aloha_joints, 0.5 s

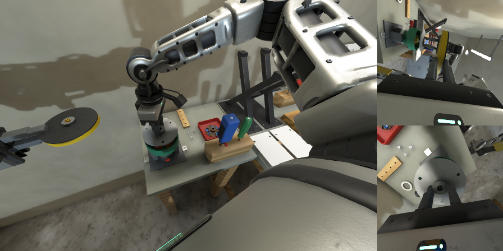R joints 111 29 -115 108 -76 71 17, 403 -92 175, 0 0 -100, -83 55 0, 33. L joints 94 58 -120 84 14 72 -27, 452 170 260, -8 -100 0, 0 0 100, 13. Torso joints 469. Base. Head -30 48. Camera 108 -39 501, 58 -33 -74, -50 -87 0
[1.644, 1.012, -2.093, 1.465, 0.247, 1.264, -0.473, 0.12, 1.946, 0.501, -2.012, 1.891, -1.326, 1.233, 0.290, 0.30, 0.469, 0.000, 0.000, 0.000, -0.522, 0.836]

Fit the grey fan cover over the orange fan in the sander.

[1.640, 1.011, -2.092, 1.463, 0.249, 1.266, -0.477, 0.00, 1.933, 0.489, -2.049, 1.894, -1.347, 1.191, 0.299, 0.00, 0.470, 0.000, 0.000, 0.000, -0.522, 0.836]
